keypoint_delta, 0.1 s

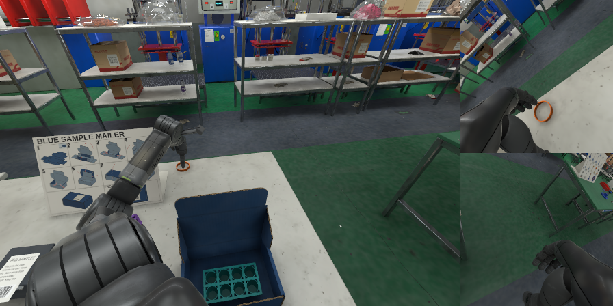R 446 496 -72, -11 99 -13, 67 17 72, 46, tips 15 16 124, 21 78 125, 4 78 126, -12 78 122, -27 79 109. L -208 502 647, 0 100 -4, 16 -4 -99, 87, tips 15 5 124, 21 -98 126, 4 -98 126, -12 -99 122, -28 -98 105. Base. Head 48 36. Camera 1420, -1 60 80, 100 2 0

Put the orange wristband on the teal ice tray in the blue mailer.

R500500500503501503497499497t501500500i500501500m500500500r500500500l500500500 L491507528518502514487498497t500500501i500500500m500500500r500500500l501499500 B500500500
